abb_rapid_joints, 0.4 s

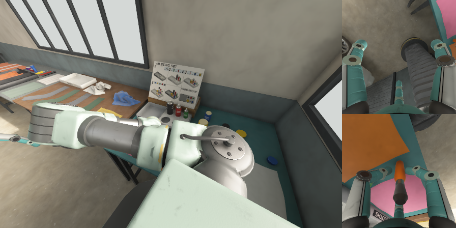R joints 96 -21 134 136 101 68 4, 298 -312 66, -1 0 -100, 80 60 0, 34, tips 0 -26 146, 21 12 146, -21 12 145. L joints 106 14 -92 75 -115 118 -68, 550 47 347, 0 0 -100, 0 -100 0, 142, tips 0 82 147, 71 -41 147, -71 -41 147. Torso joints 443. Base. Head -60 42. Camera 69 -73 665, 37 -64 -67, -87 -50 0
T_ROB_R: MoveAbsJ [96.3,-21.3,134.4,136.2,100.6,67.5,3.7], vmax, fine, tool0;
T_ROB_R: g_MoveTo 34.2;
T_ROB_R: Set_thumb [0.0,-26.0,145.8];
T_ROB_R: Set_index [21.4,12.3,145.6];
T_ROB_R: Set_middle [-21.3,12.5,145.3];
T_ROB_L: MoveAbsJ [106.4,14.0,-91.7,75.1,-115.3,118.4,-68.1], vmax, fine, tool0;
T_ROB_L: g_MoveTo 142.1;
T_ROB_L: Set_thumb [0.0,82.0,146.6];
T_ROB_L: Set_index [71.1,-41.0,146.5];
T_ROB_L: Set_middle [-71.1,-41.0,146.5];
Set_torso [442.6];
Set_base [0.0,0.0,0.0];
Set_head [-60.0,41.9];

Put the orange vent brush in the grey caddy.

T_ROB_R: MoveAbsJ [95.9,-21.3,134.4,135.9,101.0,67.6,3.7], vmax, fine, tool0;
T_ROB_R: g_MoveTo 41.1;
T_ROB_R: Set_thumb [0.0,-28.1,146.4];
T_ROB_R: Set_index [24.9,14.2,146.8];
T_ROB_R: Set_middle [-24.4,13.8,146.6];
Set_base [0.0,0.1,0.0];
